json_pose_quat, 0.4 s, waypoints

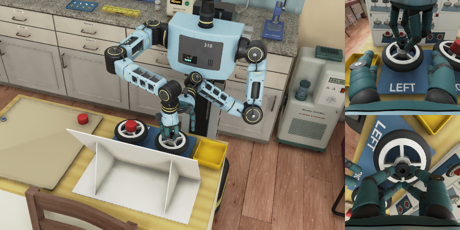R 472 -21 105, 0 0 -100, 79 62 0, 22, tips 19 -19 130, 19 19 131, -19 4 126, -19 -7 127. L 388 -5 108, 93 -1 -37, -1 -100 0, 112, tips 19 66 131, 19 -66 131, -19 -66 131, -19 66 131. Base. Camera 1495 290 1112, -73 -21 -64, -31 95 4
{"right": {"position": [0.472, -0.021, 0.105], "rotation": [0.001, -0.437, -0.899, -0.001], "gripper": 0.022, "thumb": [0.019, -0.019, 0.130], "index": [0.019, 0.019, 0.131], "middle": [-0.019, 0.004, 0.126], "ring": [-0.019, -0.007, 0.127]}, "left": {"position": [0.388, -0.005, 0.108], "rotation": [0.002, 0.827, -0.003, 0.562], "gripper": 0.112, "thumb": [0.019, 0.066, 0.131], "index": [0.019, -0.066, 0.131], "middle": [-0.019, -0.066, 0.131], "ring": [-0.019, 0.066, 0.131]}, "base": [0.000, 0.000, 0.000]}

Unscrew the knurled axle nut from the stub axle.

{"right": {"position": [0.463, -0.024, 0.106], "rotation": [0.001, -0.657, -0.754, -0.001], "gripper": 0.037, "thumb": [0.018, -0.028, 0.130], "index": [0.019, 0.027, 0.131], "middle": [-0.019, 0.019, 0.129], "ring": [-0.019, -0.020, 0.130]}, "left": {"position": [0.387, -0.005, 0.108]}}
